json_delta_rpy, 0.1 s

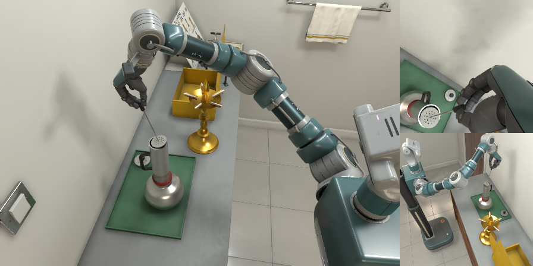R 605 -262 489, -28 -7 -96, 95 -17 -26, 4, tips 15 37 124, 23 57 125, 6 54 125, -10 43 57, -22 41 52. Base. Camera 410 342 992, 3 -71 -71, -100 -7 3

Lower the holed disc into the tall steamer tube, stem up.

{"arm": {"position": {"x": 2.9, "y": 0.8, "z": -2.3}, "grip": 0.00}}
